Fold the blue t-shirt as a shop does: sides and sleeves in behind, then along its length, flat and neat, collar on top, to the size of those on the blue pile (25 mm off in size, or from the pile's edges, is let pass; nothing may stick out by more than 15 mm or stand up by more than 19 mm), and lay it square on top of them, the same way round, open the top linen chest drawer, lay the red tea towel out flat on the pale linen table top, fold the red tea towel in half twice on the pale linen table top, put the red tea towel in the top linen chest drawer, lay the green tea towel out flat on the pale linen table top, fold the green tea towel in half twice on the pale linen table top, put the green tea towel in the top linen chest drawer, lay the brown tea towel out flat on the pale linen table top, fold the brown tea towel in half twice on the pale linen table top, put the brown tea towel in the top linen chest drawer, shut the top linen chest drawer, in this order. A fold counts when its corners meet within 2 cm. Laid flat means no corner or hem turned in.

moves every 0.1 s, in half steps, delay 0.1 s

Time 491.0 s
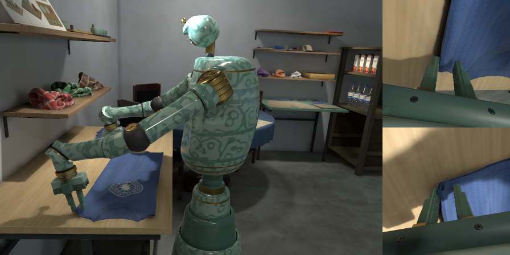C515 R404644639529596501595471504024e458576647 L405644482524597501597476504024e459569468

R493478499 L493478499
R490470499 L492470500
R492464500 L494462500
R496458499500500503508 L499458501500500503509
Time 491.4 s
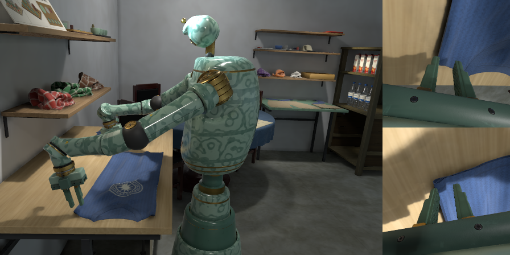C515 R402639639529596501595471504024e457574647 L404639482524597501597476504024e459566467

R501448496499500510500 L504450504502500507500
R508436491499500516509 L512436511500500511508
R517422488499500518500 L522420518499500513500
R524414484499500518508 L529412522499500513509
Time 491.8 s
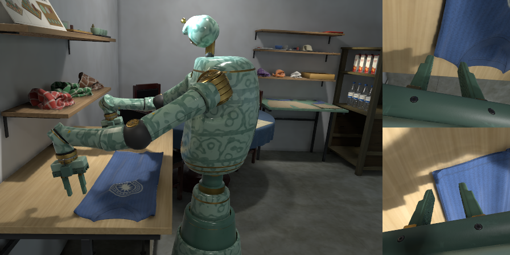C515 R403626637519598501598481505042e462574657 L406626484516599501599484505041e463562456

R526410481498500517500 L533412523500500514500
R528416479498500514500 L533416523500500511500
R528418479499500510500 L533420523502500507500
R531422477499500504500e501460531 L535424522500500503500
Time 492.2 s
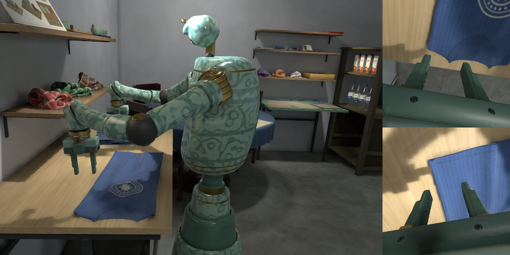C515 R408607633507600501600493505050e466567668 L412608489507600500600493504050e467555447

R533426476499500501500 L537426522500500503500
R536428474499500501503 L539426520500500503503
R537426472499500501500 L542426520500500503500
R540428469497500503500 L543428522500500503500
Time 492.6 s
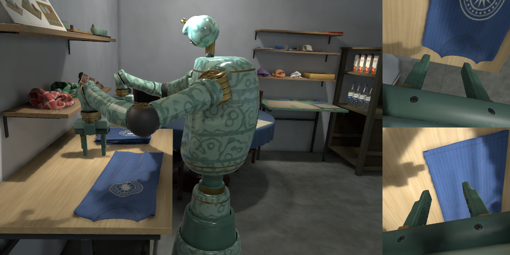C515 R415592628504600501600496505053e466557673 L420592493504600500600496505053e468546442

R543430469499500504500 L542430520500500503500
R544432468 L544432520500500503500
R547432465499500501500 L547432520500500503500
R542444471499500501500e495442509 L541442517
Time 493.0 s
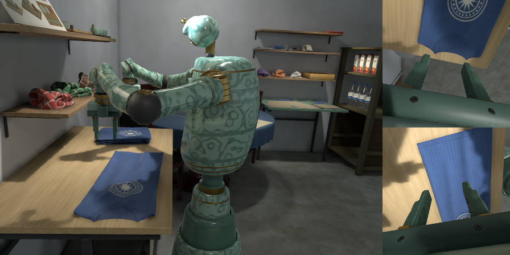C515 R424578621501600500600499505053e465546676 L429578498500600500600500505053e470536439

R525468482 L523468511500500500500
L507490504
hold
R500500500500500500500
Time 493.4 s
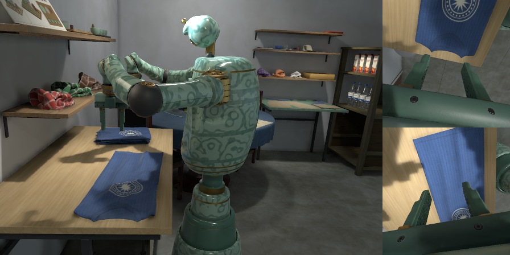C515 R427574619500600500600500505053e464541677 L432574499500600500600500505053e470533439

hold
hold
R500498500 B500499502
B498494509
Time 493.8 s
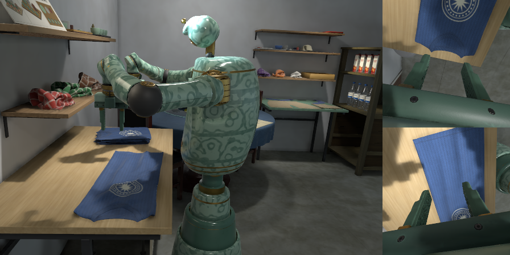C515 R427574619500600500600500505053e464541677 L432574499500600500600500505053e470533439

B494485520
B491477533
B489470543
B487463552
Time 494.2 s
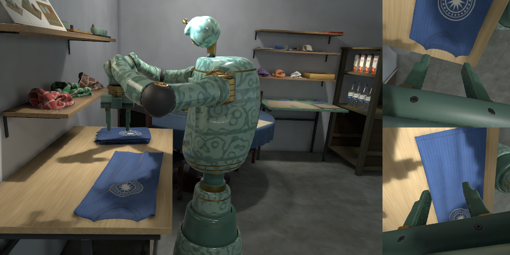C515 R425573619500600500599500514053e457541680 L441574499500600500599500514053e484533443

B485458558
B485456561
B485456563
B485457561
